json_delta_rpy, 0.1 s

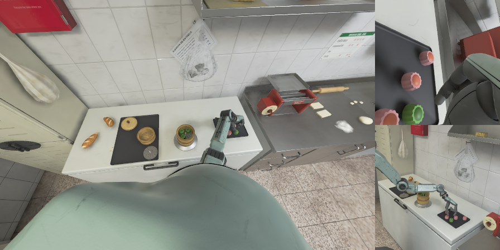R 758 -88 79, -10 -45 -89, 98 -21 -1, 22, tips 19 28 148, 20 85 150, 8 52 89, -13 48 80. Base. Head 26 56. Camera 94 31 927, 50 25 -83, 44 -90 0

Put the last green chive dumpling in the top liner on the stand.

{"arm": {"position": {"x": 1.2, "y": -1.2, "z": -6.2}, "rotation": {"roll": -0.2, "pitch": -0.1, "yaw": 0.0}, "grip": 0.20, "thumb": {"thumb_x": -0.1, "thumb_y": -2.0, "thumb_z": 0.5}, "index": {"index_x": -0.1, "index_y": 1.7, "index_z": 0.0}}}
